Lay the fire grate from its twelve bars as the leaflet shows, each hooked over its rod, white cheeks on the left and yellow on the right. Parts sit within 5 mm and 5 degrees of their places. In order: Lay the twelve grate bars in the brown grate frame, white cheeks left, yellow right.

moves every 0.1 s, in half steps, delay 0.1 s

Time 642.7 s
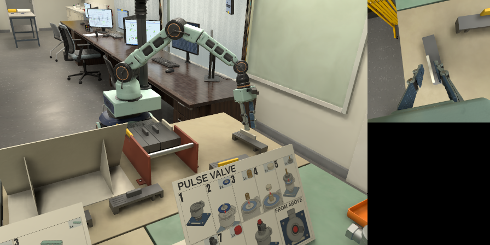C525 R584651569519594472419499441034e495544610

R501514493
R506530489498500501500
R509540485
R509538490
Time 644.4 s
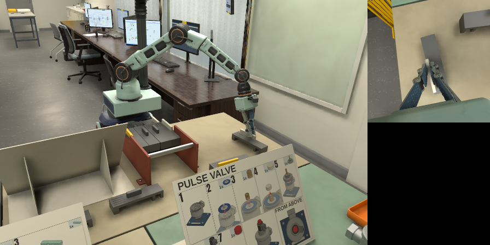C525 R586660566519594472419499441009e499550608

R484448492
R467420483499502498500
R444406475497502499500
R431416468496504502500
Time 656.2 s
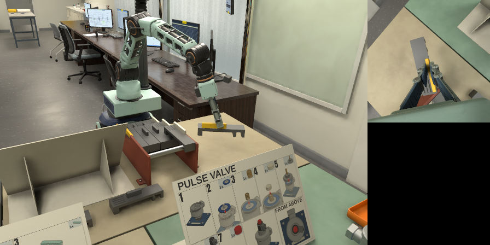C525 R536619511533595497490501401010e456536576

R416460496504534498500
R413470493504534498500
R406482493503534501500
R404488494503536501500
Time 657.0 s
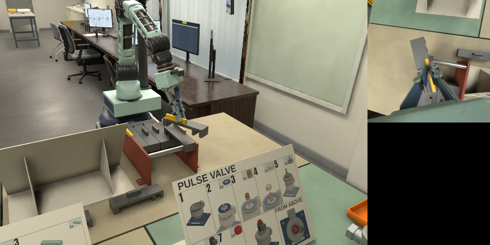C525 R496614508527594481438502421010e440520595

R397506492502536499500
R398510494502536499500
R404518492502532499500
R415522492502526499500
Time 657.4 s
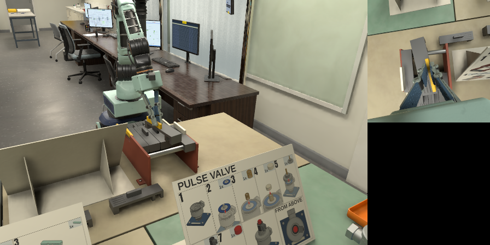C525 R474618506521594475419503441010e435517601

R441522494502518499500
R468518496501510497500
R489508500
hold
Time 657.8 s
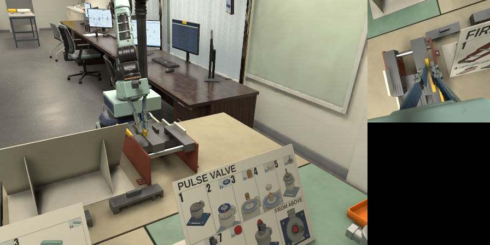C525 R463624504519595473413503451010e433517600

hold
hold
hold
R499492503498500496500
R496498502
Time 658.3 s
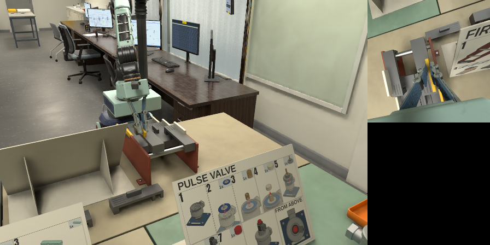C525 R463624504518595474413503451010e433517600

R489508500
R488516496499500498500
R487520495
R490516497
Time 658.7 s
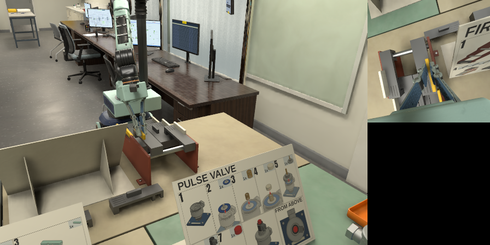C525 R461628503519594473413504451010e433518599

R496512502
R499504503
hold
R499492503
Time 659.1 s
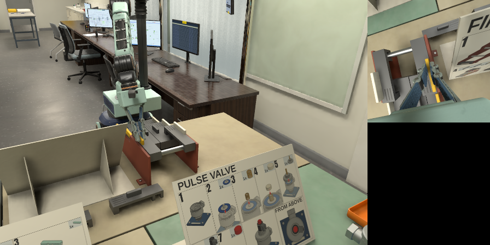C525 R460632503519594473413504451010e433519596

hold
hold
R500500500498500501524
hold
hold
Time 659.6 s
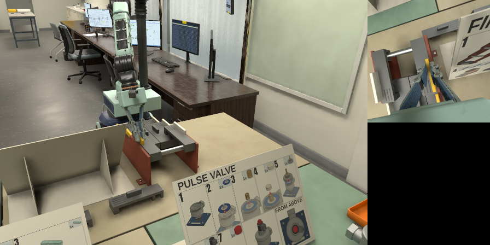C525 R460632503518594471413502451013e433519596

R498504505501500497500
hold
hold
R500492500
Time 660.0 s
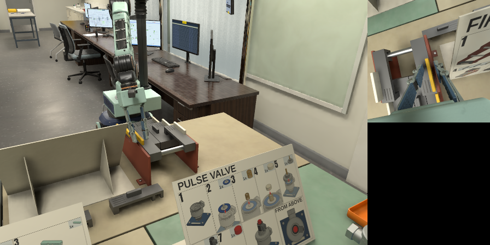C525 R460632503519594472413503451034e433519596

R500472500
R502446499501498502500
R503422501501496502500
R504408500503490501500
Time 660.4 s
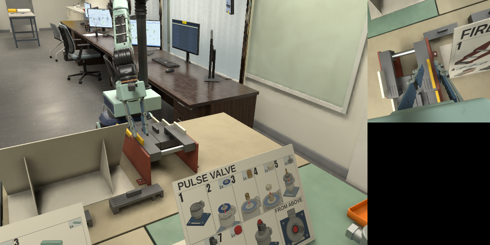C525 R460624503519594472413503450034e433518599

R508402499502484504500
R513410499502478506500
R519426499502470506500
R523444497502466506500
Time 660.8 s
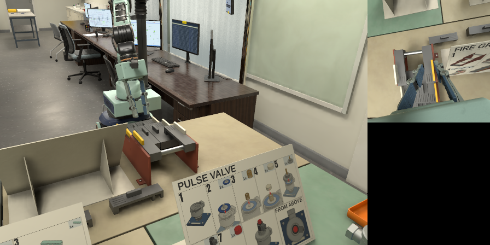C525 R462604503520595476421501439034e432516604

R529460497505466507500
R539468495504468505500
R552474494502470504500
R552480494501478502500
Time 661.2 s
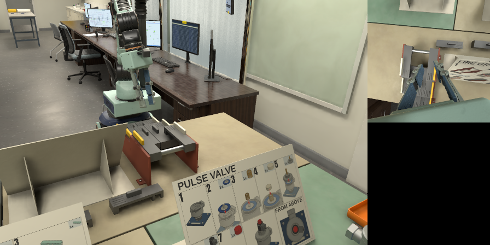C525 R469595502521596484438500421034e433518600

R545488494501490502500
R529494497500496500500
R513496499
hold
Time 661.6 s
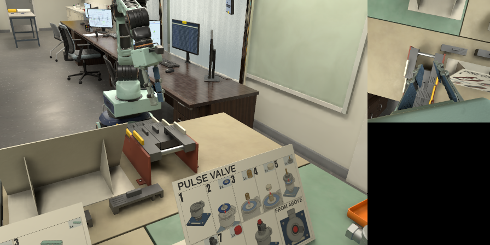C525 R478592501521597486445500416034e436520595

hold
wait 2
B500497500
B501492500
B502487500
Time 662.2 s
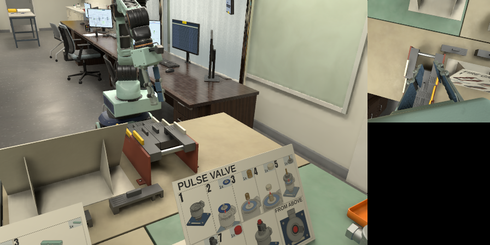C525 R477592501521597485445500417034e435520595

B502483500
B502480500
B502477500
B503474499
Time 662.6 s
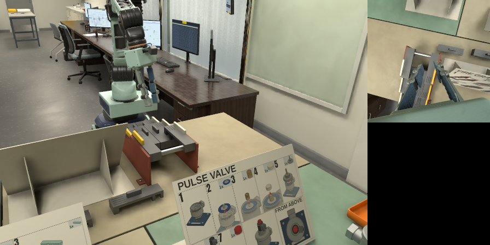C525 R472592497521597485445500417034e430520591

B504470499
B504468500
B504466500
B504464500
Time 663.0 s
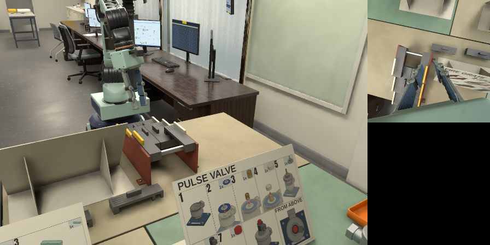C525 R461592489521597485445500417034e419520583

B504463499
B504462499
B504462500
B504463500
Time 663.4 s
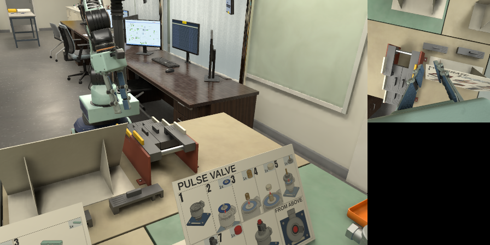C525 R447592480521597485445500417034e406520574

B504465500
B504465500
B503466499
B503469499
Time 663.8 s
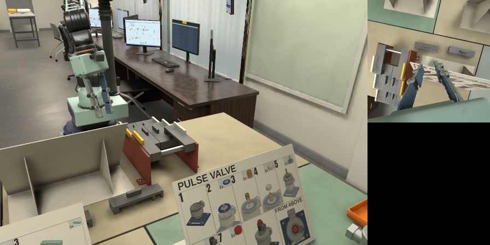C525 R434592470521597485445500417034e393520565

B503472500
B503474500
B503478500
B502481500
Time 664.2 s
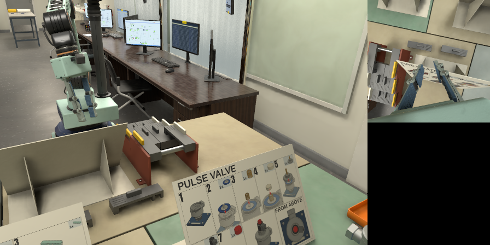C525 R423592463521597485445500417034e382520557

B502485500
B501489500
B501493500
hold
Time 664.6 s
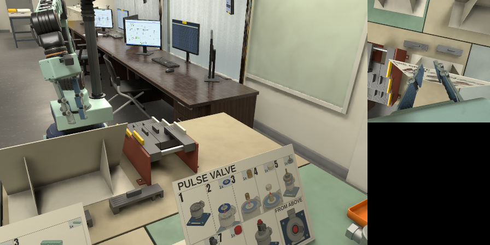C525 R417592459522597486445500417034e376520553

hold
hold
hold
hold
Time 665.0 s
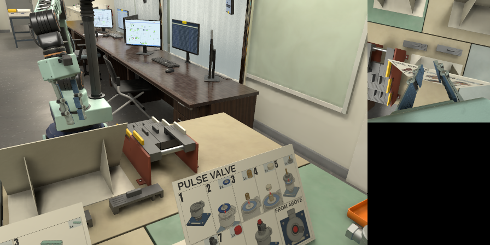C525 R417592458521597485445500417034e376520553

R507498497500494500500
R517500493501488502500
R531512485501480502500
R541526479501472502500
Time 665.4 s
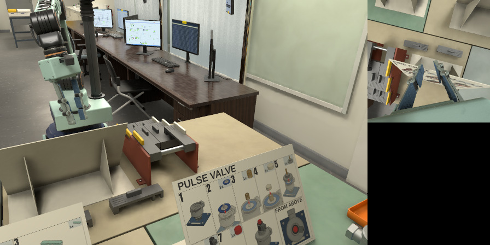C525 R419592458522597487448500414034e376521551

R547538478501466502500
R546544481503464501500
R544546486503466501500
R543550489500464500500
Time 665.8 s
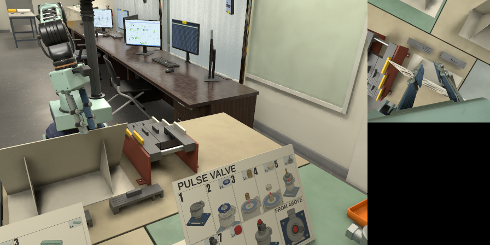C525 R428599453523597494470501404034e380527540

R542552491499464498500
R540554497499464498500
R538558497499464498500
R539558499501464497500
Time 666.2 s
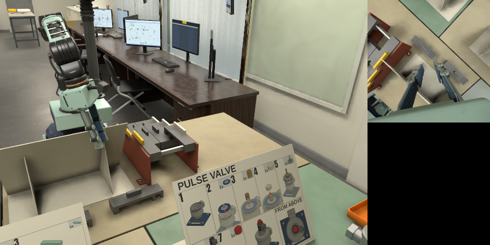C525 R437611451523597501498502400034e383535530

R535560501501466497500
R538562502500464496500
R538566504500464494500
R538570502500466494500
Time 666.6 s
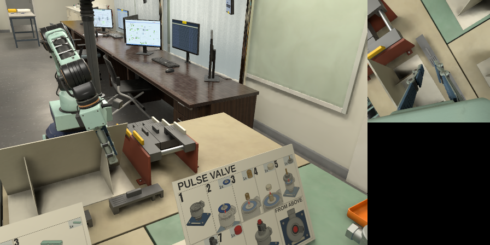C525 R446624452524597509526503403034e387544522

R536574505500470494500
R535574507500474496500
R526560506498484496500
R515540505499494498500
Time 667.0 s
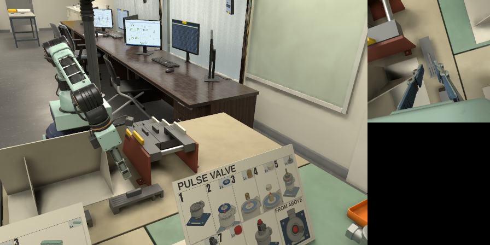C525 R454641453525596516548502412034e391555515

R506518504
R502506499
hold
hold
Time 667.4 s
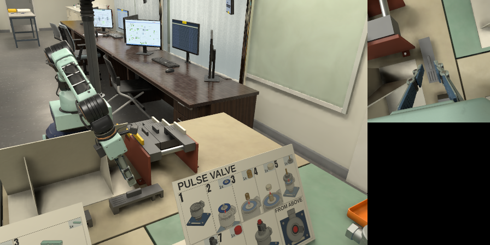C525 R456646453525595516550501414034e392558514

hold
R507522501
R514544503
R518558506
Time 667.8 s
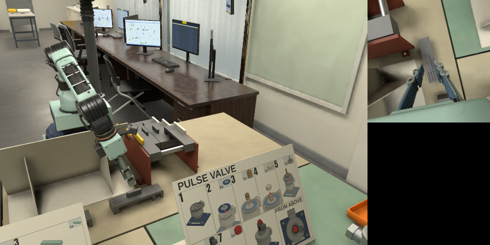C525 R456648453526595516550501413034e392558514

R516556507
R511540506
R507522506
R503508503
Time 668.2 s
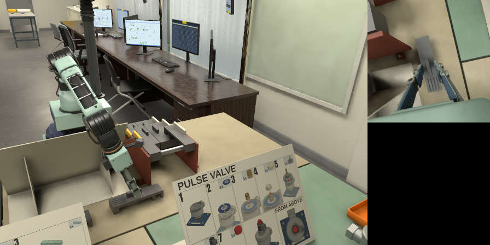C525 R459659455525595516550502414034e395563512

hold
hold
R500500500500498500466
hold
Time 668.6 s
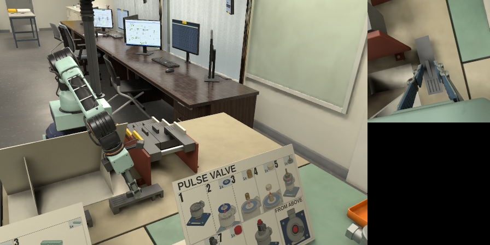C525 R460660455525595516550501414034e395563512

R500500500
hold
hold
hold
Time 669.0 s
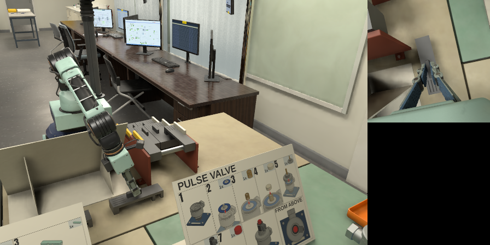C525 R460660455525595516551501414012e395563512

R499496498
R502478499498502501500
R505454502498506501500
R514416507499516498500
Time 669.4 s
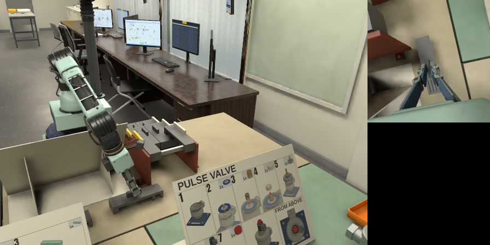C525 R460659455524596516550502413011e395563512

R521388515499526498500
R525390520499532498500
R529406523501534497500
R530418526502536499500
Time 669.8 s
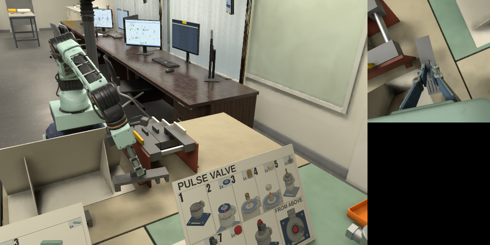C525 R465639458528596509530501405011e395551520

R528422527500536500500
R529428534499536498500
R526434537501536497500
R526442541501536497500
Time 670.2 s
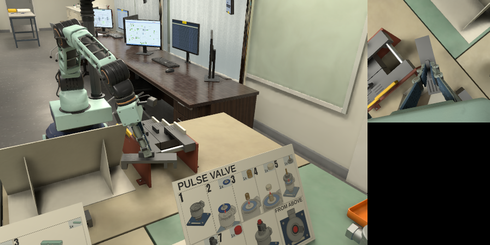C525 R472624464529596500502500400011e397540530

R525450546499534498500
R524456553502534499500
R521460556502536499500
R518470560499536498500
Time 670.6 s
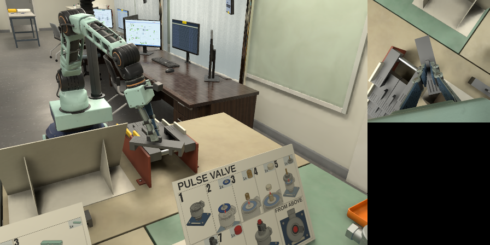C525 R478615475528596493474500404011e398531542

R515476563499536498500
R511480569502536499500
R508484568502536499500
R507492569502536499500
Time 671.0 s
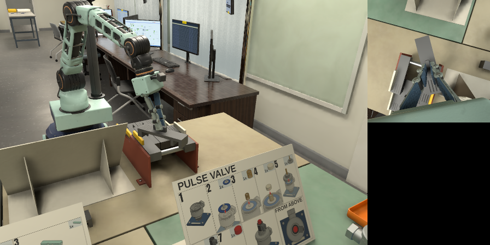C525 R481612488525595484447499415011e399524555

R505496569501536497500
R504500572501536497500
R504502572502536499500
R504508568502534499500
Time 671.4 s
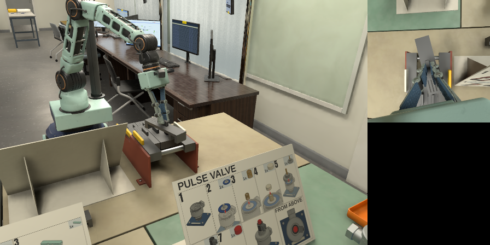C525 R483613504520595477425500434011e399520566

R505516565502532499500
R504522546500522500500
R504522526500510500500
R499512509
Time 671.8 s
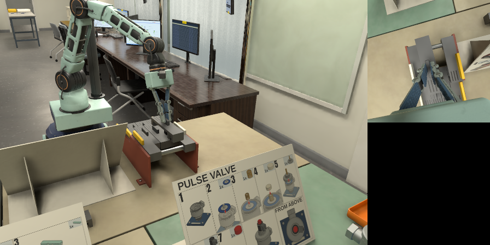C525 R485619515515595473413499451011e401519572

R499496503
hold
hold
hold
R498492501497502499500
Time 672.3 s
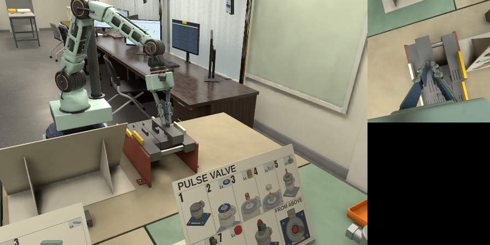C525 R485620516515595474413500451011e402520572

R500500500
R503516501498502501500
R505530502
R507536506500502500500
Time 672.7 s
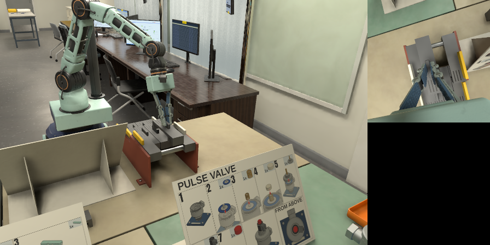C525 R485623515514595472412499452011e403520572

R505530507
R502520504
R501510502
hold
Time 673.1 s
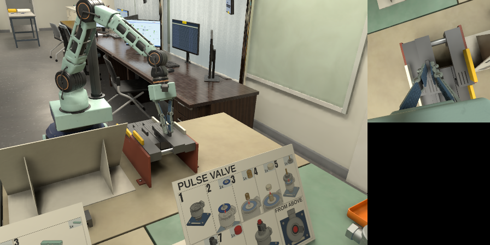C525 R487631516513595472412499453011e408523570

hold
R500500500499500498522
hold
hold
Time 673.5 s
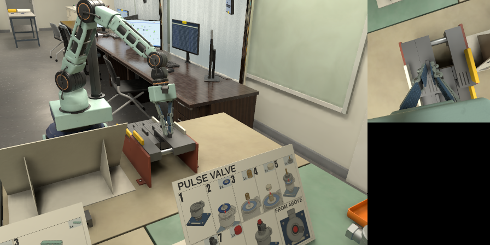C525 R487632516514595472412499452013e408523570

R497504503
hold
hold
R497498499
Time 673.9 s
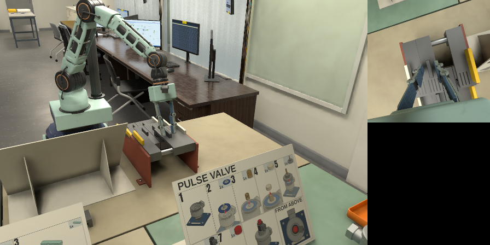C525 R487632516514595472412499453034e408523570

R498482496501500502500
R495462489499496503500
R487456469499488507500
R478460446501480513500
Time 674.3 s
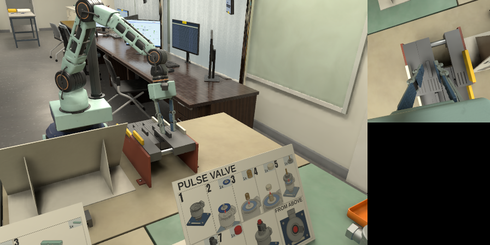C525 R486628515514595472413498452034e406522570

R471474425500474515500
R467492419499470518500
R463502416499468520500
R462506414501468517500
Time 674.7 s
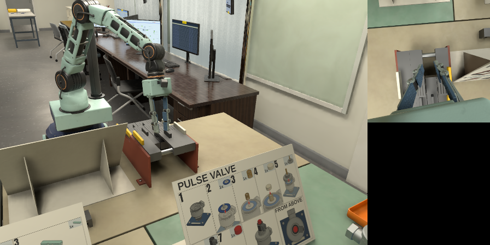C525 R480622500508596474424489436034e405523564

R461510415501468517500
R461512416501468517500
R461514415501468517500
R456516414501468517500
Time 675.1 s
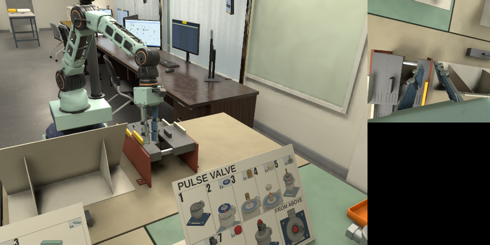C525 R471624482501597477444482419034e407529552

R454516419502466516500
R451518423503466518500
R446518427502468516500
R443520428504468516500
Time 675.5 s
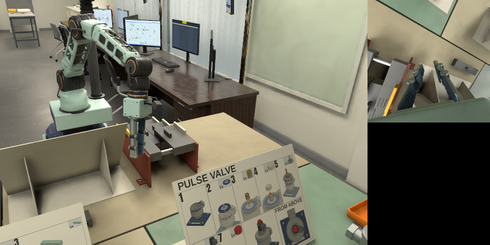C525 R461628464493598480469479407034e407536541

R435522431505466517500
R434526439504466516500
R431526442504468516500
R426526442507468517500
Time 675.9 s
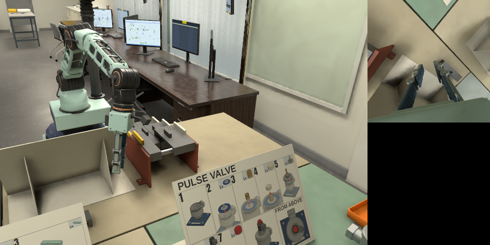C525 R447633449487597482496481402034e405543531

R426526442507468517500
R424528441506468515500
R424530441508468514500
R424532442511468515500
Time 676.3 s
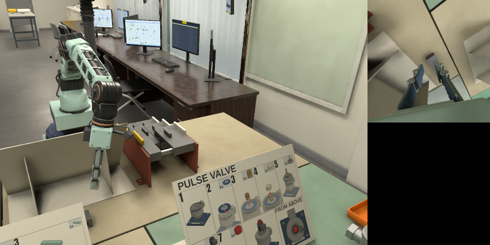C525 R431639437479596484522488403034e401551522

R430536446508470514500
R436536450507474512500
R453534465504482509500
R473530481502490504500
